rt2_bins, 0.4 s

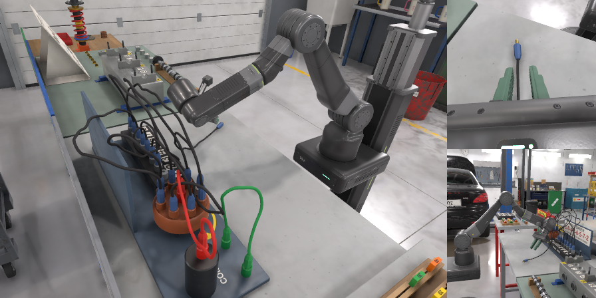R 534 -209 76, -65 -36 -67, -49 87 1, 23. Base. Camera 1021 575 590, -47 -68 -57, -84 53 6

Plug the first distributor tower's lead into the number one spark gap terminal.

0 124 123 125 127 132 131 201 128 128 128
